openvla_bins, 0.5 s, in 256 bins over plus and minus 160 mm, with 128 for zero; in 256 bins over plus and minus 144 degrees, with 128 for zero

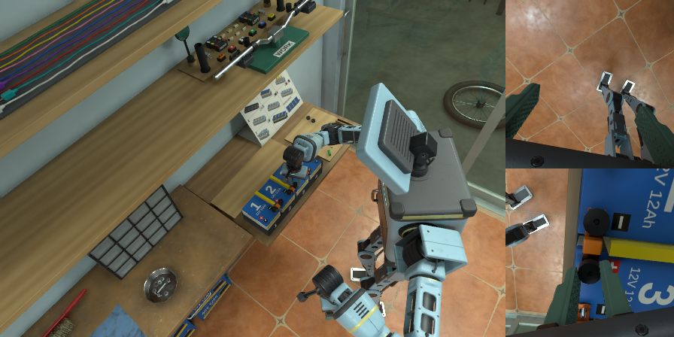R 204 69 1613, 14 60 79, -93 -19 31, 23. L 254 461 1181, 14 60 79, -5 -79 61, 104. Base. Camera 1474, -14 -60 -79

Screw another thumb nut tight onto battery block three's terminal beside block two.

128 128 128 128 128 128 88 128 128 128 128 128 128 241 128 128 128
